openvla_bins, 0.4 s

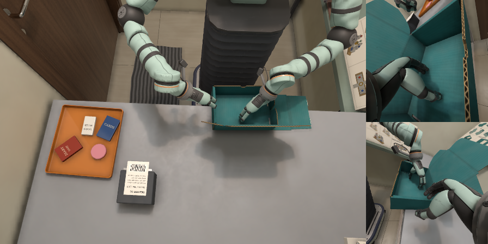R 82 -82 883, 23 5 97, 85 47 -23, 40, tips 12 13 105, 18 65 105, 3 66 105. L 261 -39 976, 3 32 95, 72 -66 20, 63, tips 13 -1 104, 18 -77 106, 4 -77 105. Base. Camera 1779, -1 -33 -94

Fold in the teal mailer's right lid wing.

105 138 112 174 192 197 127 128 128 128 128 128 128 128 128 128 131 128 140 132 134 126 200 128 128 128 128 128 128 128 128 128 128 128 128
